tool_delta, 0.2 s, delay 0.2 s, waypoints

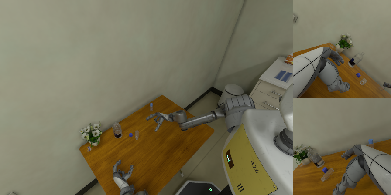R 38 916 702, -71 59 -38, -47 0 88, 104, tips 9 -9 133, 25 109 136, 6 112 136, -10 42 74. L -134 942 405, 26 24 93, 96 0 -27, 66, tips 12 -10 134, 26 -91 135, 7 -92 135, -11 -43 71. Camera 1017, 0 67 74, 100 0 0

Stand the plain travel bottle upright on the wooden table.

R501500503500497497490t501506501i500497500m500494500r500502498 L500500500500500500501t500499501i500499500m499501500r501500500
